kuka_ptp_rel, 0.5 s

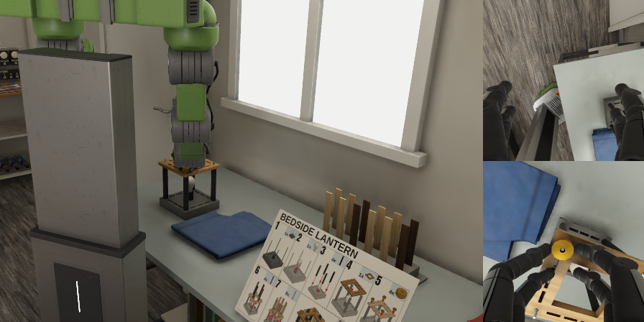R joints -27 7 28 80 116 153 57, 473 -1 205, 0 0 -100, 8 100 0, 27, tips 19 -22 147, 18 22 146, -18 21 146, -18 -20 147. L joints 30 -4 83 38 107 163 -144, 470 422 340, 0 -1 -100, 75 -66 0, 126, tips 18 74 147, 18 -74 147, -18 -74 147, -18 74 147. Torso joints 842. Base. Camera -1012 -714 826, 89 30 -34, 34 -94 4

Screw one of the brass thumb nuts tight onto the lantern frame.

R: GRIP(27.5)
R: SET_thumb({thumb_x 0.0, thumb_y -3.3, thumb_z 0.2})
R: SET_index({index_x 0.0, index_y 0.7, index_z 0.1})
R: SET_middle({middle_x 0.0, middle_y -7.7, middle_z 0.0})
R: SET_ring({ring_x 0.0, ring_y 7.4, ring_z 0.0})
